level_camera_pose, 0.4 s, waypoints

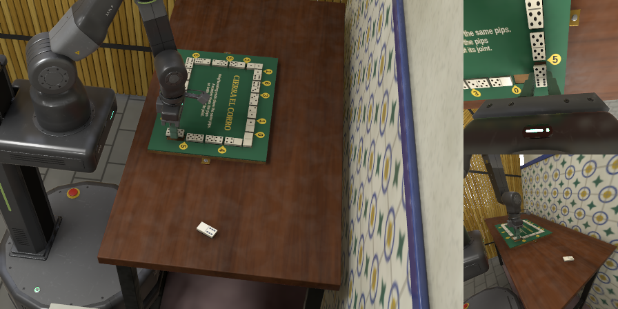R -141 1330 1261, 0 100 0, -12 0 -99, 23. Base. Camera 1373, 1 75 66, 100 -1 0
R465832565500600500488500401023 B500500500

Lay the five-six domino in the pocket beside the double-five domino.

R465835565500600500489500401015
